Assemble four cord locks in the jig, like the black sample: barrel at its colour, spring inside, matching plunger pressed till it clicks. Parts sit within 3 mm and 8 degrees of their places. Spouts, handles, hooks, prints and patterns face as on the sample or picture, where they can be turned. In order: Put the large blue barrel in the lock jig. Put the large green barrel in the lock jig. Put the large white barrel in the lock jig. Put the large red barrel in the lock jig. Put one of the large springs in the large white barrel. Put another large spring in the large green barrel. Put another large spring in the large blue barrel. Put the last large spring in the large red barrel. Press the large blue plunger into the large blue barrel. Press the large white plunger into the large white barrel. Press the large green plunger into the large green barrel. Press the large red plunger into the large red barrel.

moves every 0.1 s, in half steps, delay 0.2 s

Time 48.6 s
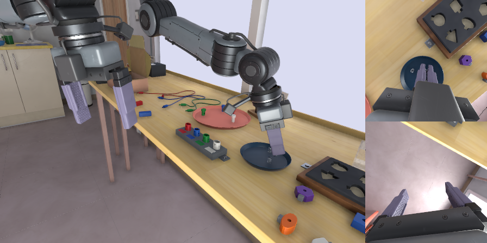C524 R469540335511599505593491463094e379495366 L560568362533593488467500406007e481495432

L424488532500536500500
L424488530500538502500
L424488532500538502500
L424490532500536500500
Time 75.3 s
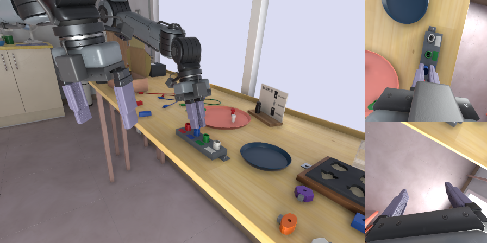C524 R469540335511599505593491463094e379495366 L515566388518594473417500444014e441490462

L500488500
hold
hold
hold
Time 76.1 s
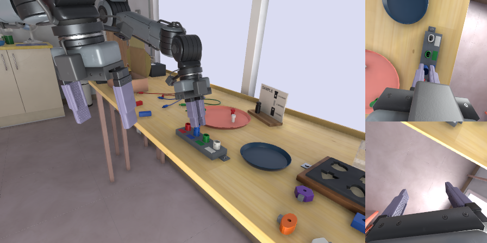C524 R468540335511599505593491463094e379495366 L515566388518595473417500444014e441490462

hold
hold
hold
hold
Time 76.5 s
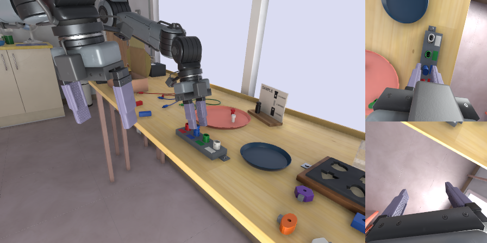C524 R468540335511599505593491463094e379495366 L515566388518595473417500444027e442490462

hold
L500486502500498500500
L505474505500492500500
L519476515500474500500
L531484525500454500500
L534492529500444498500
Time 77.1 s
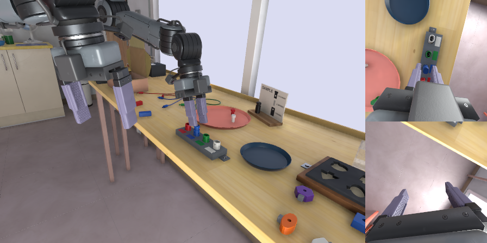C524 R468540335511599505593491463094e379495366 L516563389519595474420500439027e440490461

L531498527500442498500
L529500527502442500500
L531502527502442500500
L532502529502444498500
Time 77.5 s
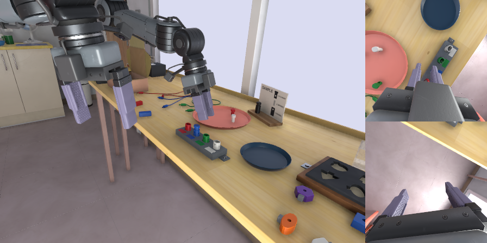C524 R468540335511599505593491463094e379495366 L523561395528595484453500412027e441490462

L530502529502444498500
L528502530500442500500
L527502528500442500500
L527504528502442498500
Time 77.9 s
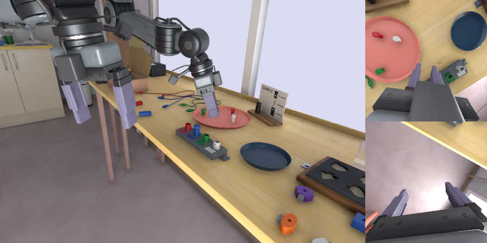C524 R468540335511599505593491463094e379495366 L529562402533594499495500400027e448492461

L530502529502442498500
L528502530500442500500
L525502526500442500500
L525502526502442500500
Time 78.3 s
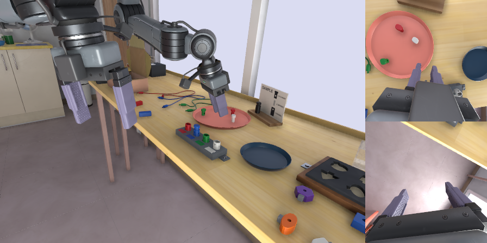C524 R468540335511599505593491463094e379495366 L536562408531594513539500408027e459494457

L525502528502442500500
L525502528502442500500e563498489
L525502526500444500500e561492501
L527502528500446500500e551494499
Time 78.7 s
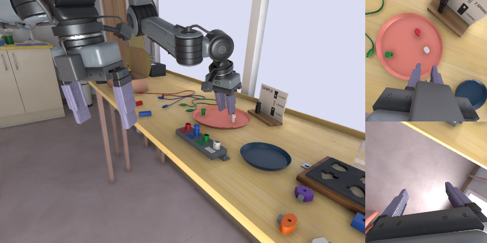C524 R468540335511599505593491463094e379495366 L542563415521594527579500439027e473494453

L526504530502450500500e537496491
L520506521500468500500e516498487
L513510514500486500500e498502488
hold
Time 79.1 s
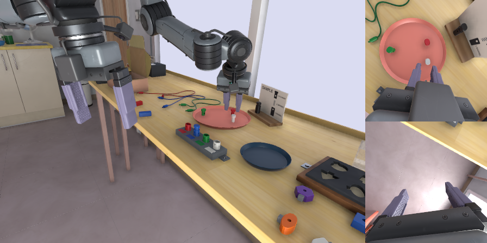C524 R468539335511599505593491463094e379495366 L547563420511594533595500469027e480493451

hold
hold
L503510504
L501522508
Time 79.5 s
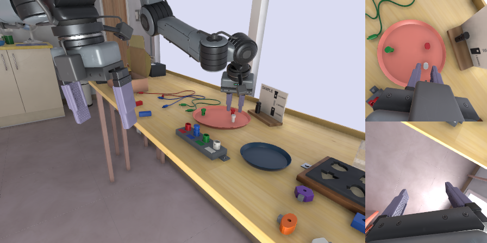C524 R468540335511599505593491463094e379495366 L548564421510594533596500472027e480494451

L499528508
L502526510500500500473
L503518508
L503508504
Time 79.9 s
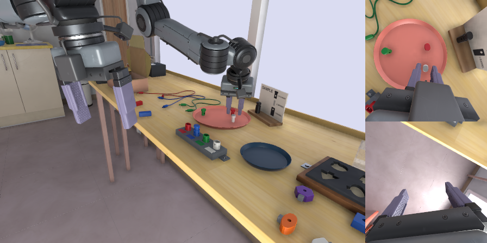C524 R468540335511599505593491463094e379495366 L548569423509594533596500472027e475495446

L500502500
hold
hold
hold
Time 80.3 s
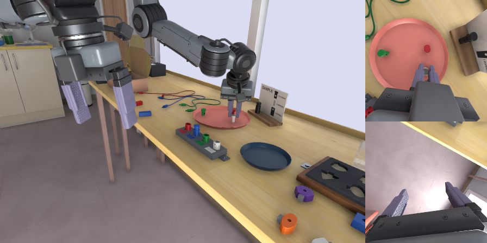C524 R468540335511599505593491463094e379495366 L549571424510594533596500472014e475495445

hold
L500486498500502500500
L497474492500508500500
L492474477500526500500
L487480464500544500500
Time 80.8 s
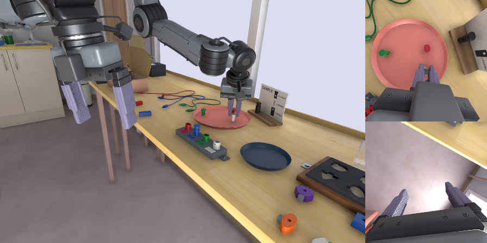C524 R468540335511599505593491463094e379495366 L548568423511594533595499470014e476495448

L486488458500554500500
L487492460500556502500
L487494460500556500500
L487494460498556500500
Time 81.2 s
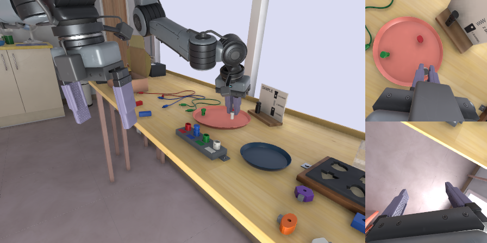C524 R468540335511599505593491463094e379495366 L545565414522594527577500436014e472494453

L484496458498556500500
L486496458500556500500
L487494460500556500500
L485494460498556500500
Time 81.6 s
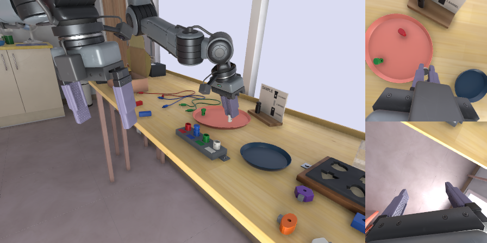C524 R468540335511599505593492463094e379495366 L542564405531594515542500409014e465494456

L482496458498556500500
L482496456500556500500
L484494458500556500500
L484494458500556500500
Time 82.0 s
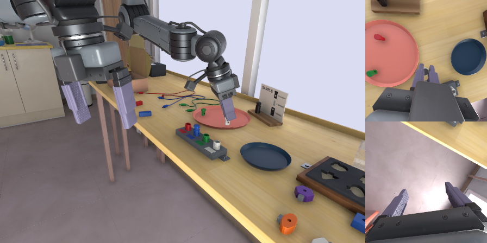C524 R468540335511599505593492463094e379495366 L539562395534594500499500400014e459494458

L482496458498556500500
L480494459498556502500
L480494459500556500500e490502488
L480494457500556500500e498504486
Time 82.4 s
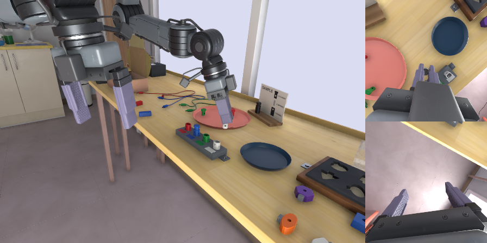C524 R468540335511599505593491463094e379495366 L535561386530594485457500410014e453494456

L480494459500558500500e498506476
L479496459498556502500e498506468
L478496457498552502500e504506465
L479496459500546500500e509506468
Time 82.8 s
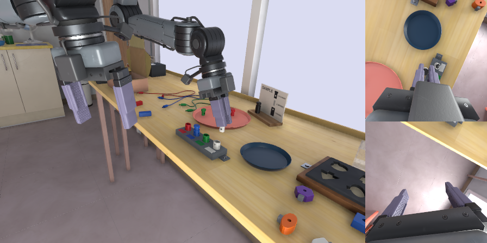C524 R468540335511599505593491463094e379495366 L530560376520594472420500441014e453495452

L484502468500528500500
L491508481500510500500
L497506492
hold
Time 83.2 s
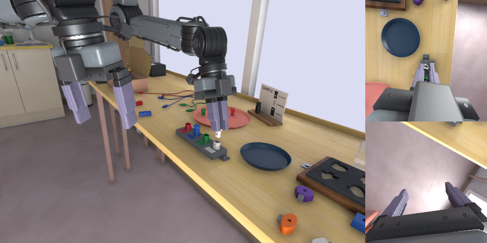C524 R468540335511599505593491463094e379495366 L527560370515594470410500456014e455496448

hold
L500506500
L500512500
L500514500
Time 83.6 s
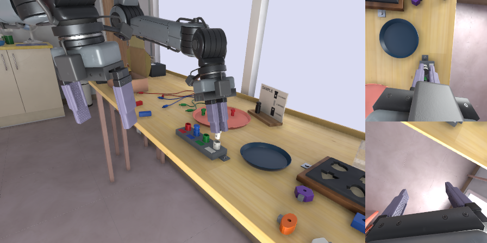C524 R468540335511599505593491463094e379495366 L527561370515594469410500456014e456496448

L500514500
L500516500
L500516500
L500510500
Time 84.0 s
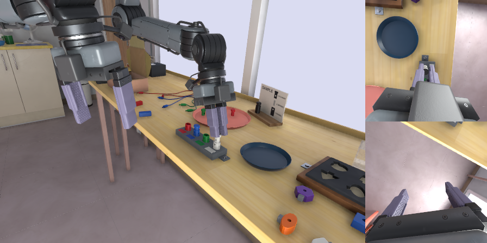C524 R468540335511599505593491463094e379495366 L527565370515594470410500456014e457496449

L500504500
hold
hold
hold
L500502500
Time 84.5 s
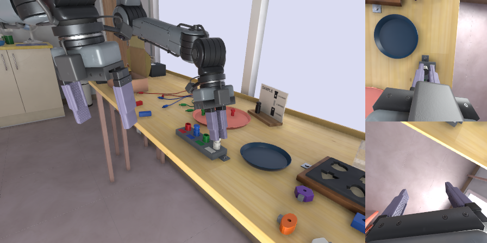C524 R468540335511599505593491463094e379495366 L527566370515594469410500456014e458496449

hold
hold
L498510502
L497518505
L495522505
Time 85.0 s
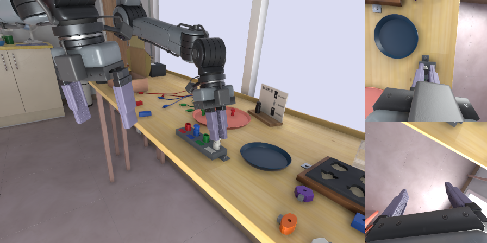C524 R468540335511599505593491463094e379495366 L527566370515594469410500456014e458496449

L493526507
L493528507
hold
hold
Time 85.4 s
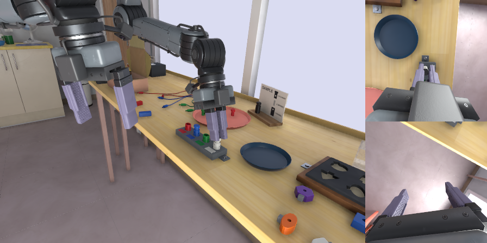C524 R469540335511599505593491463094e379495366 L527566370516594468410500456014e457495450

L495516505
L496506503
L498498500
L500490500
L500488500
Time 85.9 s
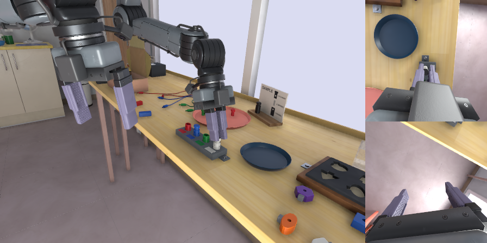C524 R468540335511599505593491463094e379495366 L527566370516594469410500456014e457496449

hold
L500498500
hold
hold
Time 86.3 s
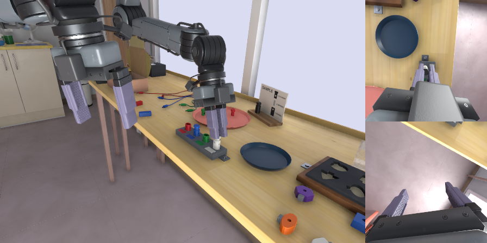C524 R468540335511599505593491463094e379495366 L527565370515594469410500456014e457496449

L500506500
L500512500500502500513
L500510500
hold
hold
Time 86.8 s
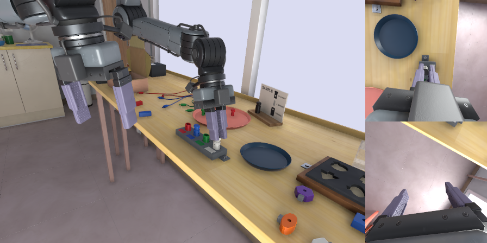C524 R468540335511599505593491463094e379495366 L527566370515594469410500457021e458496449

hold
hold
L500490510500494500500
L500482522500488502500
L498488543500470502500
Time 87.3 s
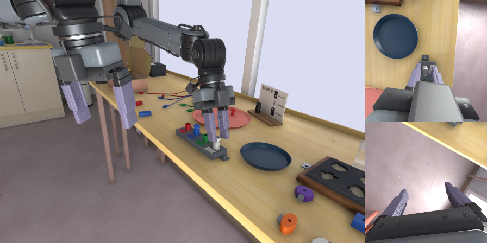C524 R468540335511599505593491463094e379495366 L527565370516594470411500455027e457496449

L497496562500452500500
L497500572500444500500
L498500569500440500500
L498500567500440500500
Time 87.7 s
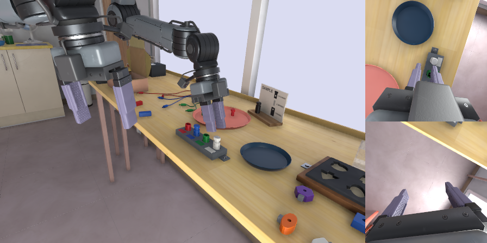C524 R468540336511599505593492463094e379495366 L526564385525594477434499425027e449493457

L498500569502442500500
L496500570502442500500
L496500570500440500500
L496500570500440500500
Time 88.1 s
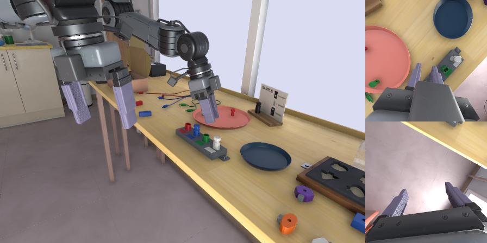C524 R468540335511599505593491463094e379495366 L526563398531594489469499405027e443490464

L496500568502442500500
L494500568502442500500
L494500570500442500500
L494500570500442502500
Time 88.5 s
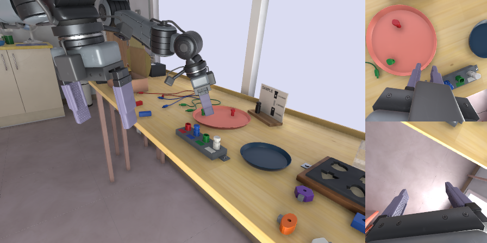C524 R468540335511599505593491463094e379495366 L524563414533594504514499401027e440488466

L494500568502442502500
L493500566502448500500
L495500562500458500500
L496506543500476500500
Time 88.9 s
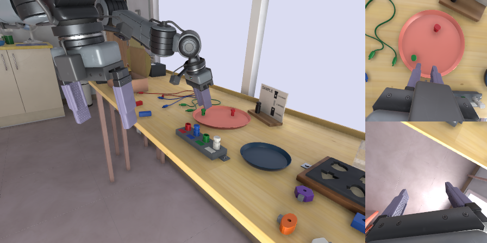C524 R468540335511599505593491463094e379495366 L523563429528595517555499416027e438488464

L500508522502490500500
L502506510
hold
L500500500
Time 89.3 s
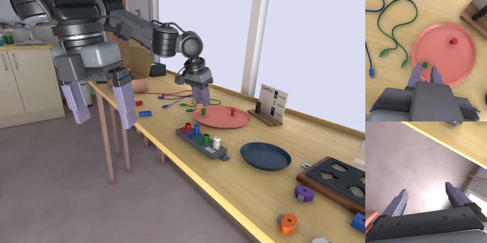C524 R468540335511599505593491463094e379495366 L523564436525594521564500423027e435488463

hold
L502502500
L503510504
L505520505
L507526505
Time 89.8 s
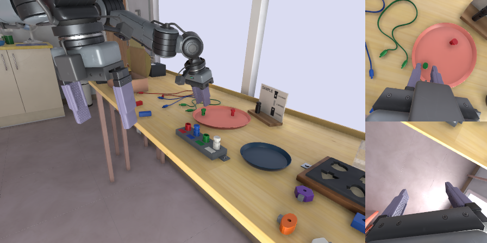C524 R468540335511599505593491463094e379495366 L523565436525594521564500423027e435488462

L507528505500500500472
L505518503
L502508502
hold
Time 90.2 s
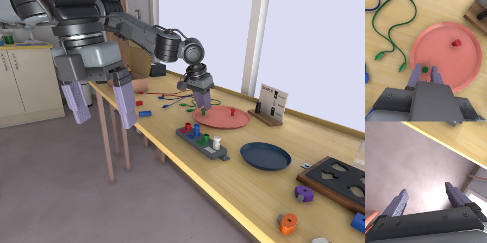C524 R468540335511599505593491463094e379495366 L524571437525594521564500423027e435489458

hold
hold
hold
L500488498500502500500
L499476492500506500500
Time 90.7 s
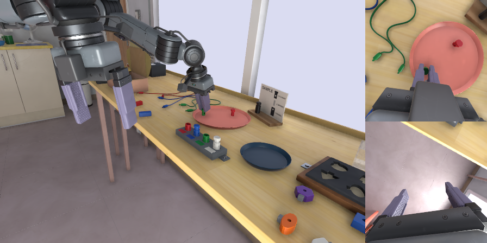C524 R468540335511599505593491463094e379495366 L524571437525594521564500423014e435489458

L499474470500524500500
L500476445500542500500
L499484435500552500500
L499490435498554500500
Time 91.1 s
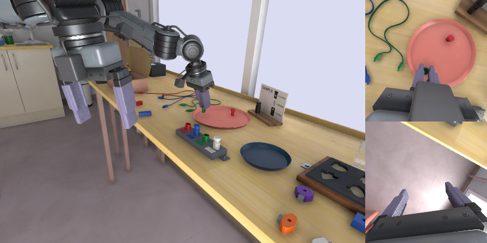C524 R468540335511599505593491463094e379495366 L524566431529594516549500413014e436488463

L499492437498556500500
L497492436500556500500
L497492436500556500500
L497492438498556500500
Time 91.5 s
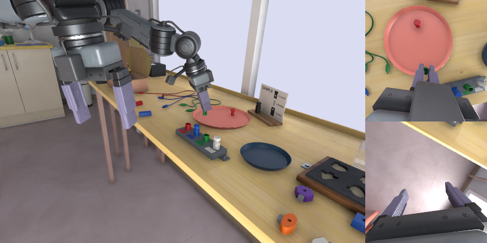C524 R468540335511599505593491463094e379495366 L524563416533594503509500400014e437487466

L497492438498556500500
L495492436500556500500
L495492436500556500500
L495492436500554502500
